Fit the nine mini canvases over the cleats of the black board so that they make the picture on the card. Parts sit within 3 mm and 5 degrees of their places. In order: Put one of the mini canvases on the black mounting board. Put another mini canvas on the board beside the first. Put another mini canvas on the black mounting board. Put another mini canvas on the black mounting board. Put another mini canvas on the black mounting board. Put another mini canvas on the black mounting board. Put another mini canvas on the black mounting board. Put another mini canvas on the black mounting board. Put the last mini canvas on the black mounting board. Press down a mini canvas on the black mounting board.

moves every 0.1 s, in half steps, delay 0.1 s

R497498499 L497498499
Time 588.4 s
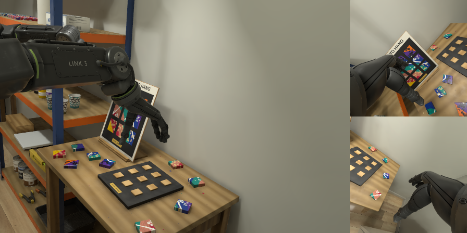C519 R489574412500600500585500553080t513490603i518589604m503590605r489590602l476588586e432530334 L427573536500600500415500447080t513510603i518411604m503410605r489410602l476412586e332539533

R497496499 L497496499
R497488499e501488502 L497488499e503488501
R497476499e501476502 L497476499e503476501
R497460499e501460502 L499460498e503460501
R497446499e501450502 L497446499e502450499
R499432498e499442503 L497432499e504442498
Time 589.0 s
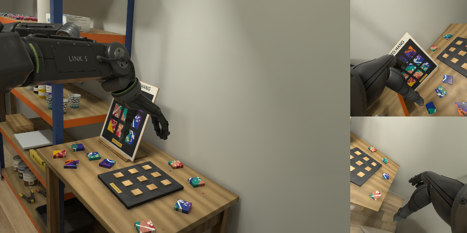C519 R489571412500600500585500553080t513490603i518589604m503590605r489590602l476588586e431527334 L427571536500600500415500447080t513510603i518411604m503410605r489410602l476412586e332537533

R499430498e499440503 L497430499e504440498
R497432499e499440503 L499432498e504440498
R497440499e501442502 L499440498e503442501
R497442499e501442502 L497442499e503442501
R497440499e501442502 L497442499e503442501
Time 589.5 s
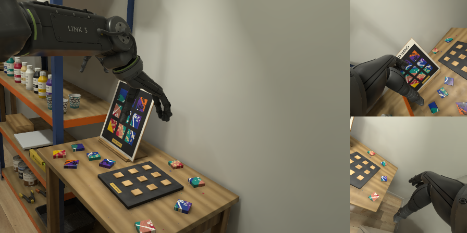C519 R489559412500600500585500553080t513490603i518589604m503590605r489590602l476588586e431516334 L427558536500600500415500447080t513510603i518411604m503410605r489410602l476412586e333526532

R497442499e501442502 L497442499e502442499
R497442499e501442502 L497442499e502444499
R497446499e503444501 L497444499e503444501
R499444498e503442501 L497444499e503442501
R499442498e503440501 L497442499e503440501
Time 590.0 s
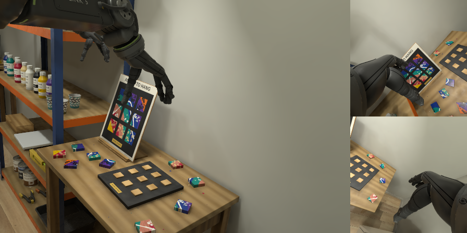C519 R489548412500600500585500553080t513490603i518589604m503590605r489590602l476588586e431506334 L427548536500600500415500447080t513510603i518411604m503410605r489410602l476412586e333515532

R497438499e501438502 L497438499e503438501
R497438499e501438502 L497438499e503438501
R497436499e501438502 L496436497e502438499
R497438499e501440502 L497438499e503440501
R497440499e501440502 L499440498e503440501
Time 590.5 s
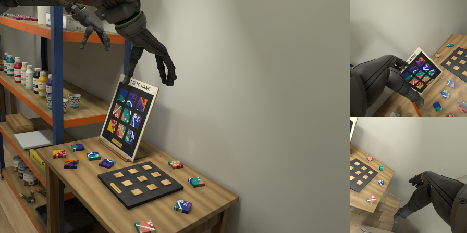C519 R489537412500600500585500553080t513490603i518589604m503590605r489590602l476588586e431494334 L427536536500600500415500447080t513510603i518411604m503410605r489410602l476412586e332503532

R497442499e501440502 L499442498e503442501
R497446499e503442501 L499446498e503442501
R496456497e503448501 L497456499e501448502
R496470497e503462501 L497470499e501464502
hold
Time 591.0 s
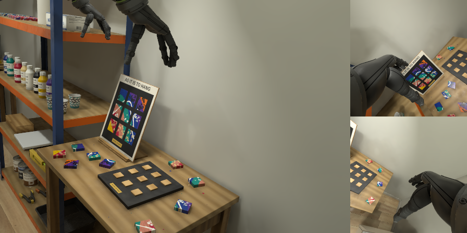C519 R489526412500600500585500553080t513490603i518589604m503590605r489590602l476588586e431483334 L427526536500600500415500447080t513510603i518411604m503410605r489410602l476412586e333492532

hold
L497496499
hold
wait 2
Lr500501500
Li501500500m501500500r500517501l501507503
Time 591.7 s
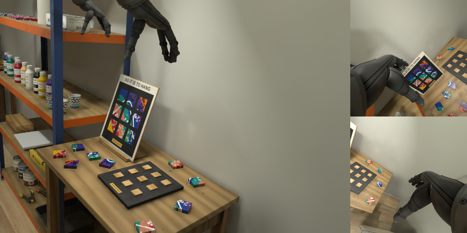C519 R489525412500600500585500553080t513490603i518589604m503590605r489590602l476588586e431481334 L427524536500600500415500447080t513510603i518411604m503410605r489410602l476412586e332490533

Li502500500r501544490l503531505
Lm502500500r502553464l506551489
Lr502537456l505546464
Ll505523460
Ll501503475
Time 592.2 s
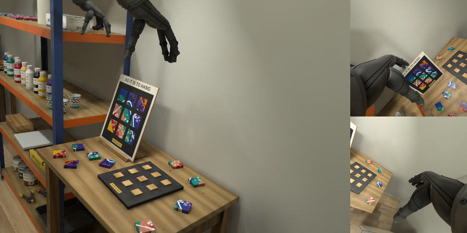C519 R489525412500600500585500553080t513490603i518589604m503590605r489590602l476588586e431481334 L427524536500600500415500447080t513510603i520411604m505410605r491466571l482464576e332490533

Lr500500498l500500494
L496500497t500498501i500505501m500503500r500499496l500500498
L495510498t500492501i500508501m500508500
L488526499t500490501m500510500
L479556499500502500500t500493500i500505500m500505500
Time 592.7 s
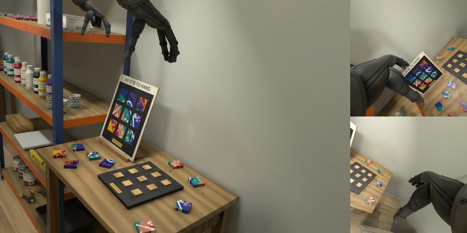C519 R489525412500600500585500553080t513490603i518589604m503590605r489590602l476588586e431481334 L427524535500600500415500447080t513508604i520416605m505414605r492466556l482467551e332490533

L470586499500504500500t500499500i500501500m500501500
L462612497500506500500t500492501i500505500m500504500l500500499
L458628497500506500500t500499500i500501500m500502500l500500499
L455636496500506500500l500499500e461586529
L453640497500506500500l500500501e462592526
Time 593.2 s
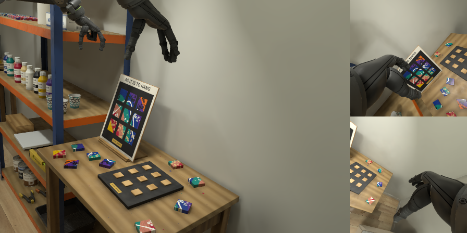C519 R489525412500600500585500553080t513490603i518589604m503590605r489590602l476588586e431481334 L422540536500600500414500449063t513498605i520423605m505422605r492466555l482467550e327498536

L453642495500506500500e460596523
L453642497499506498500e463588515
L453642495500506500500e464578509
L453640495500506500500e464574505
L453640495500506500500
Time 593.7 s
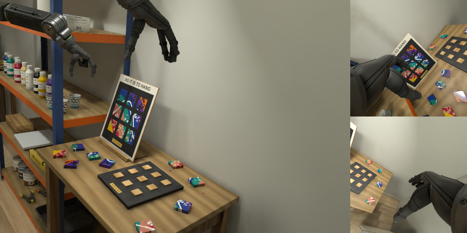C519 R489525412500600500585500553080t513490603i518589604m503590605r489590602l476588586e431481334 L414567535500600500412500452066t513500604i520421605m505421605r492466555l482467550e320515541

L453642495500506500500
L453642497500506500500
L453642497499506498500
L453642497500506500500
L453642495500506500500e495552496
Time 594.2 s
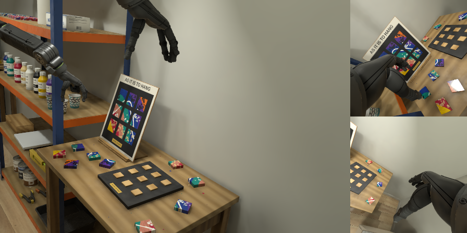C519 R489525412500600500585500553080t513490603i518589604m503590605r489590602l476588586e431481334 L406594535500600500410500455066t513500604i520421605m505421605r492466555l482467550e315526541

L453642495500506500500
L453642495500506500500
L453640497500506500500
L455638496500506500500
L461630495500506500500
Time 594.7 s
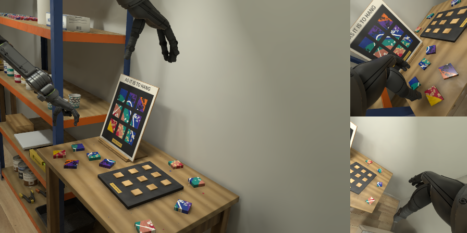C519 R489525412500600500585500553080t513490603i518589604m503590605r489590602l476588586e431480334 L398621535500600500409500459066t513500604i520421605m505421605r492466555l482467550e315536540

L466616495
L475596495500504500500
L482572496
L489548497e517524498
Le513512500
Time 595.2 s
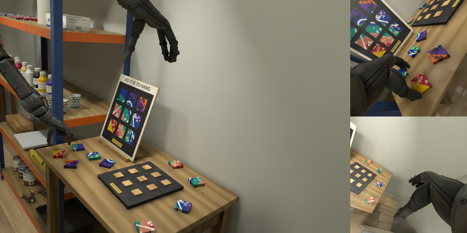C519 R489525412500600500585500553080t513490603i518589604m503590605r489590602l476588586e431480334 L392643534500600500408500462066t513500604i520421605m505421605r492466555l482467550e320545540

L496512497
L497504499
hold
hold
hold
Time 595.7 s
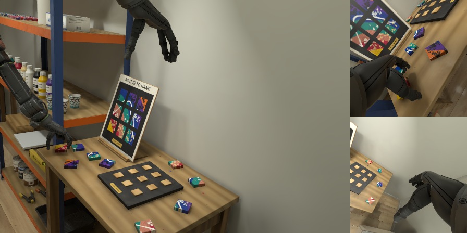C519 R489525412500600500585500553080t513490603i518589604m503590605r489590602l476588586e431481334 L391647534500600500408500462066t513500604i520421605m505421605r492466555l482467550e321547540

hold
hold
L499498498
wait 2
L497488499t500494500i500505500m500505500
L497478504
L493468526499504498500i500505500m500505500
L489466548499506498500t500495500i500502500l500500499
L487482567500508500500t500488500i500505500m500506499r500500498l500500498
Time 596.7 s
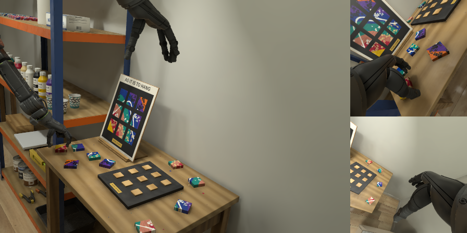C519 R489525412500600500585500553080t513490603i518589604m503590605r489590602l476588586e431481334 L391644536500600500407500463056t513495604i520427605m505426605r492466555l482467550e320546540

L486500573500508500500t499500500i500501500m500501500r500500501l501500500
L488518560500506500500r500500501
L492526540t500506500l500500501
L495524521
L497516508
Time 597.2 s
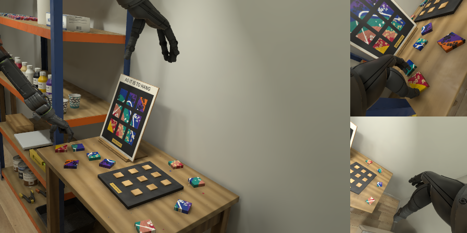C519 R489525412500600500585500553080t513490603i518589604m503590605r489590602l476588586e431481334 L389645547500600500406500467053t512493604i520428605m505428605r492466556l482467550e318544540

L498508501
hold
hold
hold
L500508500500502500500
L500516500500504500500
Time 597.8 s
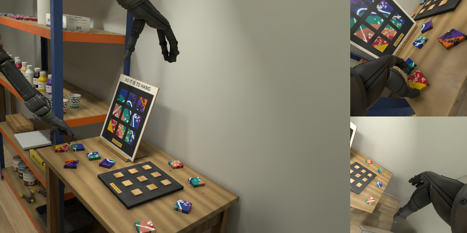C519 R489525412500600500585500553080t513490603i518589604m503590605r489590602l476588586e431481334 L389647548500600500406500467053t513494604i520428605m505428605r492466556l482467550e319545540

L500526500
L497532499500504500500t500497500i500503500m500503500
L497532499t500494500i500505500m500505500
L497528499m500505500
L498518496t500499500i500501500m500502500
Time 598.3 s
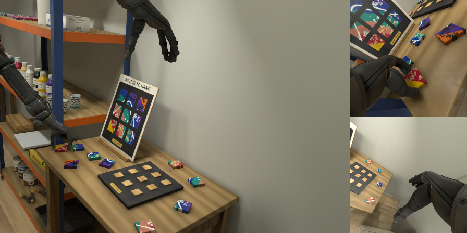C519 R489525412500600500585500553080t513490603i518589604m503590605r489590602l476588586e431481334 L389652548500600500405500469047t513490604i520431605m505431605r492466556l482467550e320549539

Lt500495500i500502500m500502500r500500499l501500499
Lt500490499i500504500m500504499r500500498l501500498
Lt501488499i500505500
Lt501487499i500506500m500506499r500500498l500500498
Lt501486499i500507500m500507499r500500498l500500498
Lt501485498i499508499r500500498
Lt501484498i499509499m500508499r500500498l501500498
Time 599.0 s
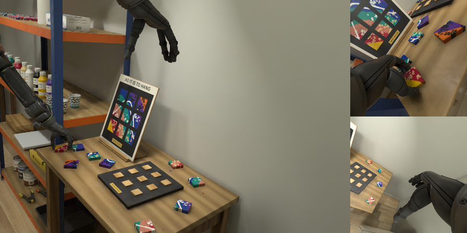C519 R489525412500600500585500553080t513490603i518589604m503590605r489590602l476588586e431481334 L389653548500600500405500469045t513490605i520431606m506432605r492466552l482467547e321551539

L500498500
L500488500r500500498l501499498
L502472499
L508444494
L520422485500498500500r500500498l500500498e498438514
L545420465500494500500e519446515
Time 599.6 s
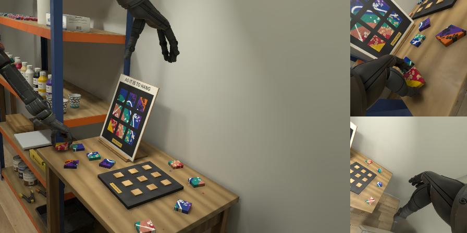C519 R489525412500600500585500553080t513490603i518589604m503590605r489590602l476588586e431481334 L390649548500600500405500469045t513490605i520432605m506432605r492466550l483466545e320548539

L572434447500488500500e545468513
L595458431500486500500e573492510
L609478424500484500500t502484498m499508498r499499499l500499500e595512505
L614492421500484500500e607524499
L617498417500484500500e619530491
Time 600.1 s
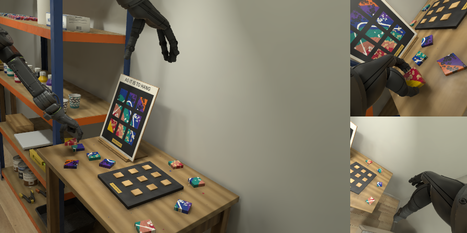C519 R489525412500600500585500553080t513490603i518589604m503590605r489590602l476588586e431480334 L405639538500600500408500462045t513490605i520432605m505432605r492466548l482466543e328542542

L617500417500484500500
L616500415500482500500
L616500415500482500500
L618500415500482500500e626532456
L619500416500484500500e625530447
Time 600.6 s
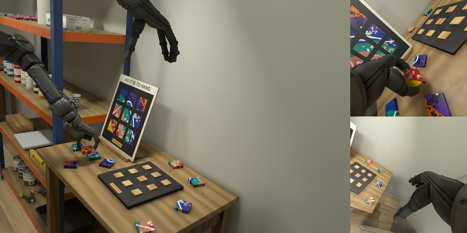C519 R489525412500600500585500553080t513490603i518589604m503590605r489590602l476588586e431481334 L427639523500600500413500451045t514490605i520432605m505432605r491465548l482466543e350548539

L619500416502484499500e623528437
L615502418502484499500t500484498m500507499r500499499l500499499e616530429
R497498499 L614502419501484497500e610530421
L606504425499484498500e599528417
L594506434499486498500e588528417
